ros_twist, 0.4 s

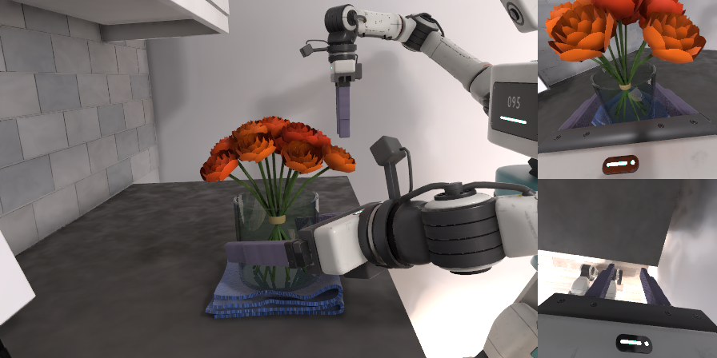R 440 -230 141, 0 0 -100, 0 -100 0, 60. L 581 292 69, 72 -65 -26, -67 -74 -1, 117. Camera 530 831 276, 9 -97 -23, -100 -8 -6

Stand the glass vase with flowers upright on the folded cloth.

right_twist: {linear: {x: 0.000, y: 0.000, z: 0.000}, angular: {x: 0.00, y: 0.00, z: 0.00}}
right_gripper: {position: 0.060}
left_twist: {linear: {x: -0.004, y: 0.003, z: 0.001}, angular: {x: 0.00, y: 0.00, z: 0.00}}
left_gripper: {position: 0.128}
